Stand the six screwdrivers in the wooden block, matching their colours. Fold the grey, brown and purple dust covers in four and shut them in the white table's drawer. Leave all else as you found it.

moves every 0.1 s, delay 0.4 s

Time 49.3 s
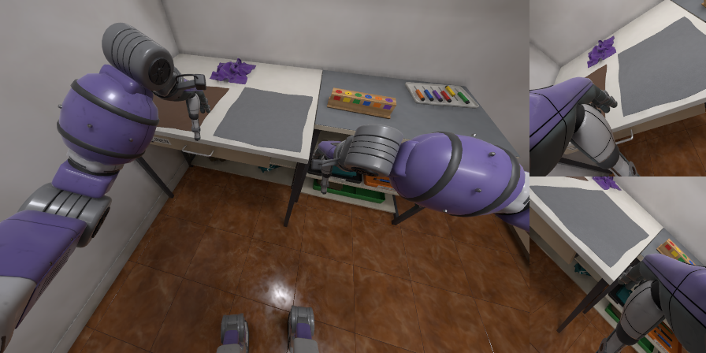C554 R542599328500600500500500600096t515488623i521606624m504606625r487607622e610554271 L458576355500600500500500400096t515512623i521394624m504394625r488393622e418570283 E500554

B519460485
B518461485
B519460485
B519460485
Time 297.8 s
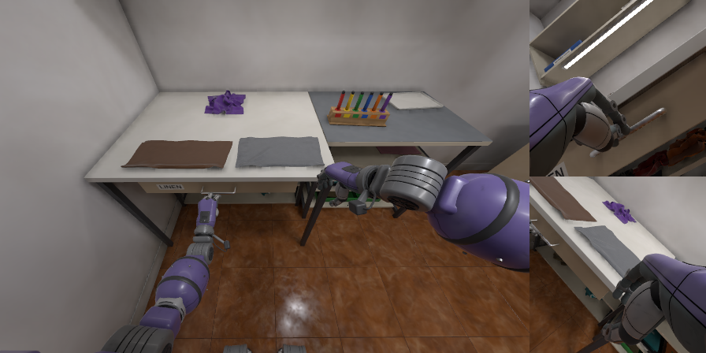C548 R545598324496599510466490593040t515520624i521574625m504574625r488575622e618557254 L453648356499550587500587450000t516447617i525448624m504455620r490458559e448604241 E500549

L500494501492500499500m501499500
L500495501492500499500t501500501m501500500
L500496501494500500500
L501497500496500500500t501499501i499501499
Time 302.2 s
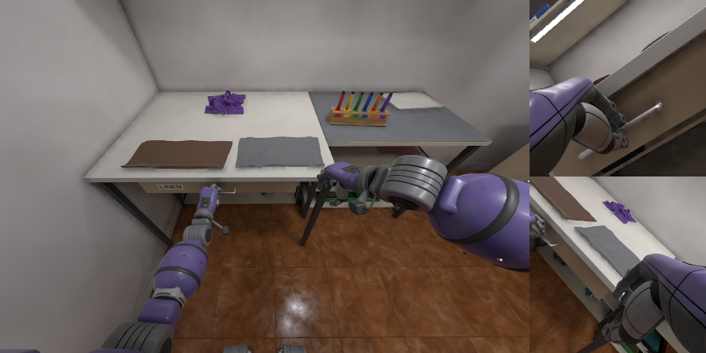C548 R545598324496599510466490593040t515520624i521574625m504574625r488575622e618557254 L453650362500570572500572430000t515460624i524447626m506447625r490460565e448604244 E500549

Lr500500497
hold
Li495523488r500499497
hold
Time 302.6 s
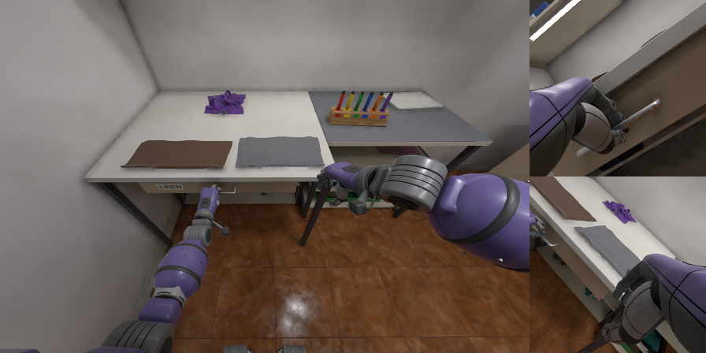C548 R545598324496599510466490593040t515520624i521574625m504574625r488575622e618557253 L453651362500570571500571430000t515456622i523448625m506450623r490460561e448603244 E500549

L500495497
L500495495r500499499
L500495493
L500495491
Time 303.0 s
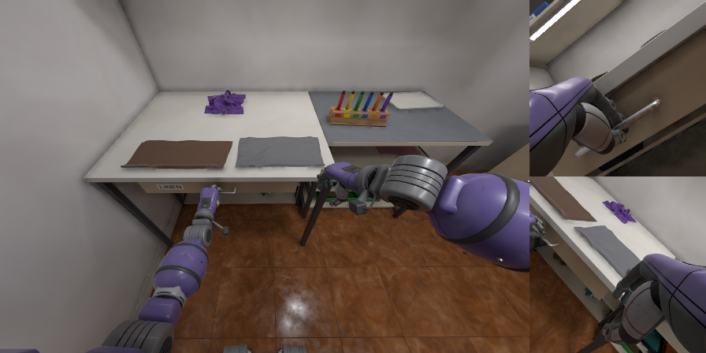C548 R545598324496599510466490593040t515520624i521574625m504574625r488575622e618557253 L453651362500570571500571430000t515456622i523448625m506450623r490459558e448603244 E500549

L500495489t506462475i494523488m499518488r500499499
L500496487
L501496487
L501496488
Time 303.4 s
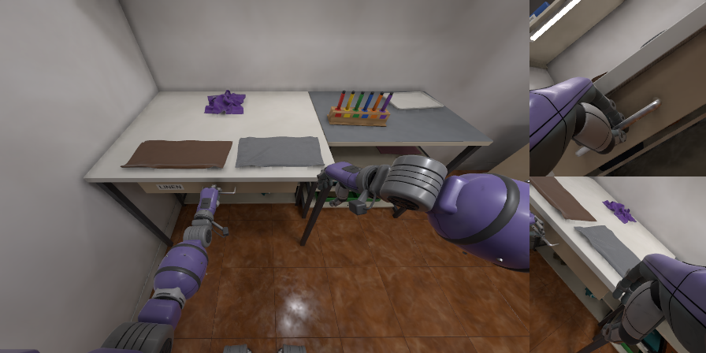C549 R545598324496599509466490593040t515520624i521574625m504574625r488575622e618556253 L453651361500570571500571430000t515456622i523447625m506450624r490458557e448604243 E500549

L501496488
L501496488
L501496488
L500496488
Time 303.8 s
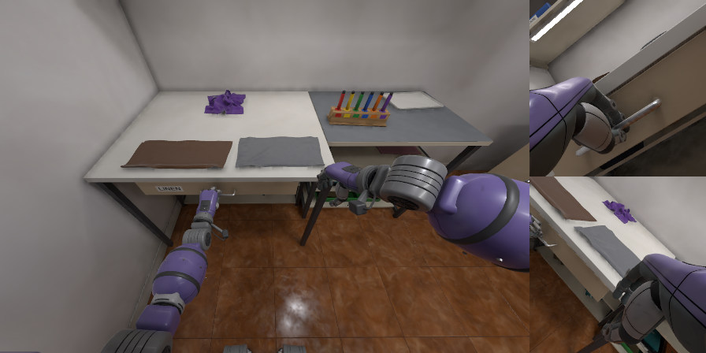C549 R545598324496599509466490593040t515520624i521574625m504574625r488575622e618557253 L453651359500570571500571430000t515455622i525447625m506450624r490457556e448604240 E500549

L500496487
L501496487
L501496488
L501496488
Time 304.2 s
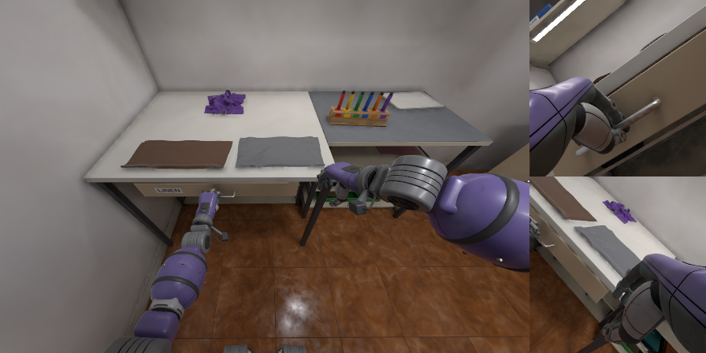C549 R545598324496599509466490593040t515520624i521574625m504574625r488575622e618557253 L453651356500570571501571430000t515455622i525447625m506450624r490457556e448605238 E500549

L501496489
hold
hold
hold
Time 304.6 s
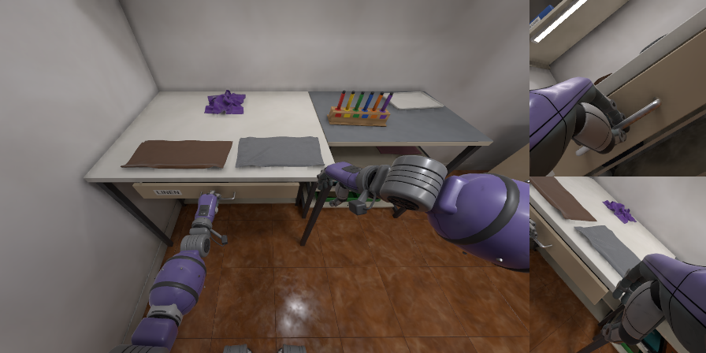C549 R545598324496599509466490593040t515520624i521574625m504574625r488575622e618557253 L453651354500570571501571430000t515455622i525447625m506450624r490457556e448605235 E500549

L500496490
L500496486
L501496483
L501496481
L501496481
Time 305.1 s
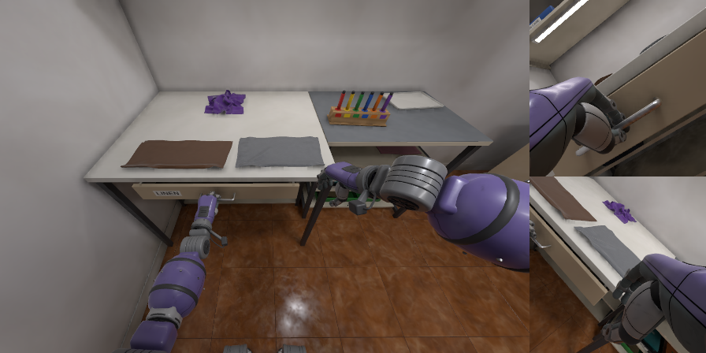C549 R545598324496599509466490593040t515520624i521574625m504574625r488575622e618557253 L453651353500570571501571430000t516455622i525447625m506450624r490457556e448605234 E500549

L501496480
L500496480
L500496480
L501496481
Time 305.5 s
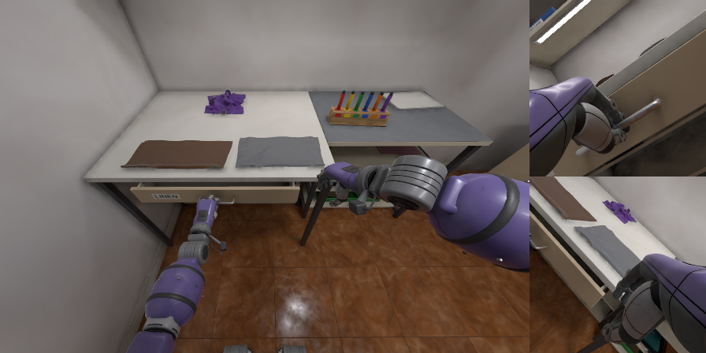C549 R545598324496599509466490593040t515520624i521574625m504574625r488575622e618557253 L453651348500570571501571430000t516455622i525447625m506450624r490457556e448605229 E500549

L501496481
L500496480
L500496480
L500496480
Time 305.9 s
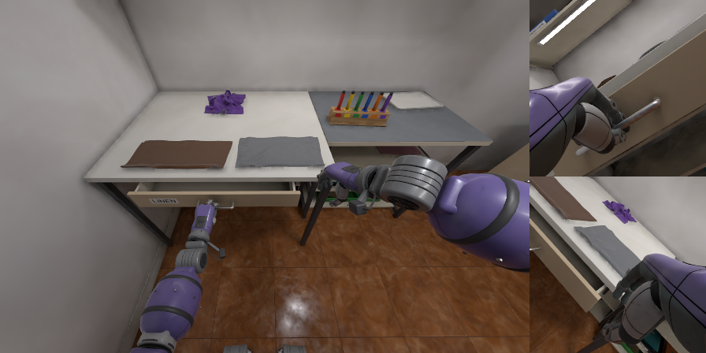C549 R545598324496599509466490593040t515520624i521574625m504574625r488575622e618557253 L453651343500570571501571430000t516455622i525447625m506450624r490457556e448605223 E500549

L500496480
L500496480
L500496480
L500496480
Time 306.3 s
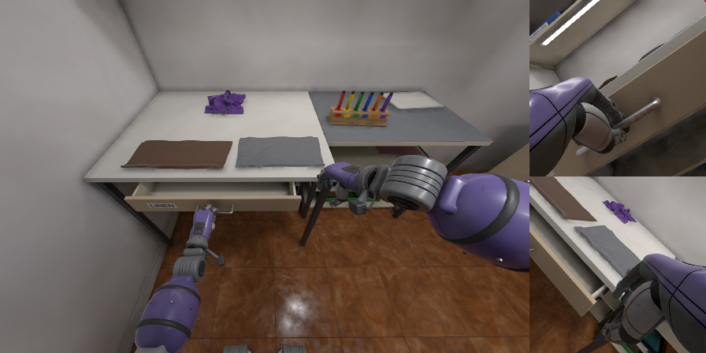C549 R545598324496599509466490593040t515520624i521574625m504574625r488575622e618557253 L453651337500570571501571430000t516455622i525447625m506450624r490457556e448605218 E500549

L500496480
L500496480
L500496480
L500496480
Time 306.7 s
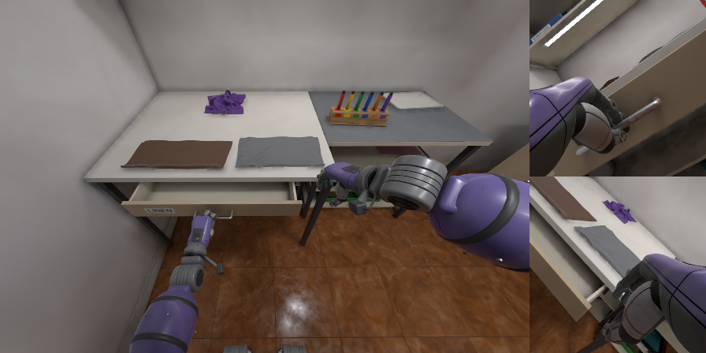C549 R545598324496599509466490593040t515520624i521574625m504574625r488575622e618557253 L453651331500570571501571430000t516455622i525447625m506450624r490457556e448604213 E500549

L500496480
L500496482
L500496484
L500496486
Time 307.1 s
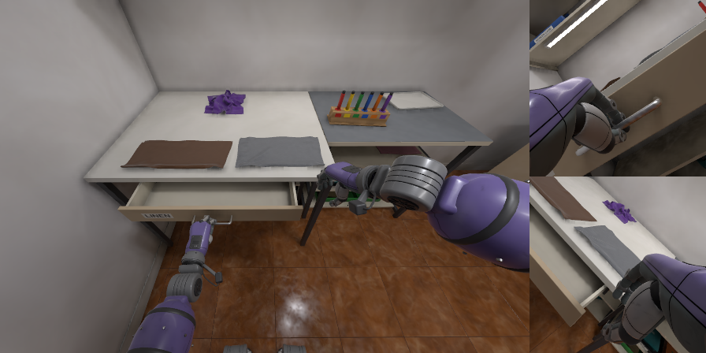C549 R545598324496599509466490593040t515520624i521574625m504574625r488575622e618557253 L453651326500570571501571430000t516455622i525447625m506450624r490457556e448603208 E500549

L500496488
L500496490
hold
hold
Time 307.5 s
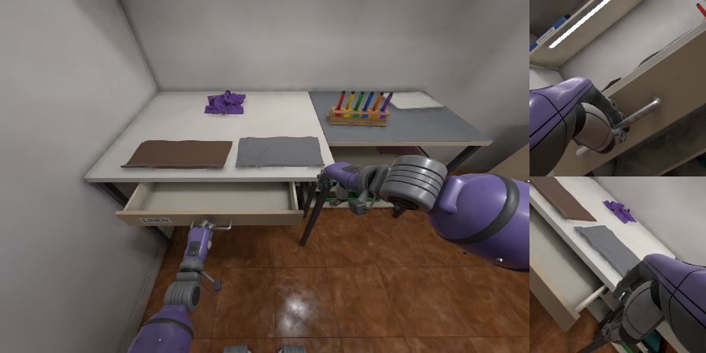C549 R545598324496599509466490593040t515520624i521574625m504574625r488575622e618557253 L453651322500570571501571430000t516455622i525447625m506450624r490457556e448602204 E500549

hold
L500496490
L500496488
L500496487
L500496487
L500496487
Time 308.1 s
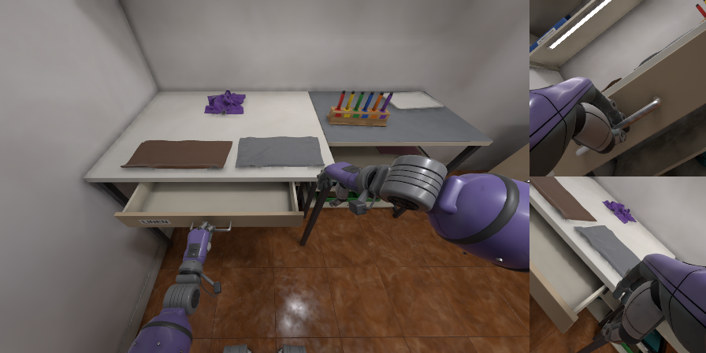C549 R545598324496599509466490593040t515520624i521574625m504574625r488575622e618557253 L453651321500570571500571430000t516455622i525447625m506450624r490457556e448601203 E500549

L500496487
L500496488
L500496488
L500496487
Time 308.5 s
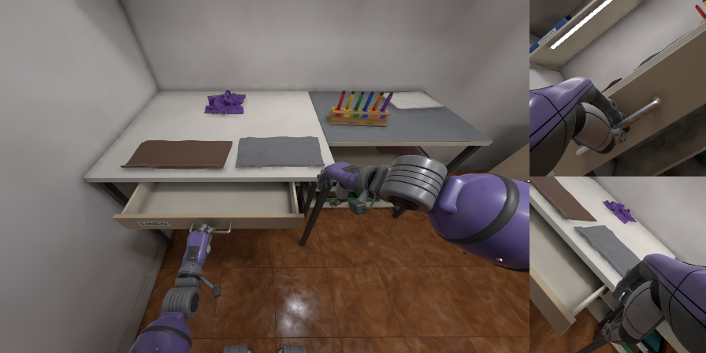C549 R545598324496599509466490593040t515520624i521574625m504574625r488575622e618557253 L453651318500570571500571430000t516455622i525447625m506450624r490457556e448601201 E500549

L500496486
L500496487
L500496487
L500496487
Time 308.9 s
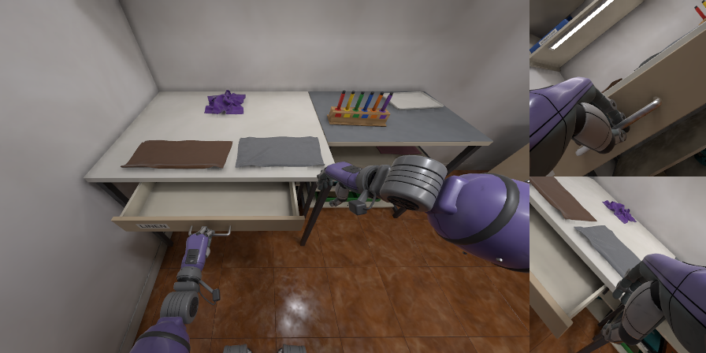C549 R545598324496599509466490593040t515520624i521574625m504574625r488575622e618557253 L453651316500570571500571430000t516455622i525447625m506450624r490457556e448600199 E500549

L500496487
L500496487
L500496487
L500496487
